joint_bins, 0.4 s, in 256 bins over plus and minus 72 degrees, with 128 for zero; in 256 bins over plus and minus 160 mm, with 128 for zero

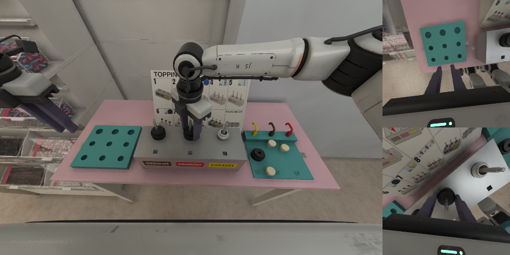R joints 97 12 -98 92 -83 84 -51, 429 2 125, 0 -1 -100, -76 -65 1, 55. L joints 111 77 -97 112 -81 101 -146, 385 384 207, 0 0 -100, -3 -100 0, 28. Torso joints 355. Base. Head 0 52. Camera 145 0 515, 61 0 -79, 0 -100 0

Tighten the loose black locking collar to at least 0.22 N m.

131 128 125 128 130 125 212 89 128 128 128 128 128 128 128 55 128 128 128 128 128 128
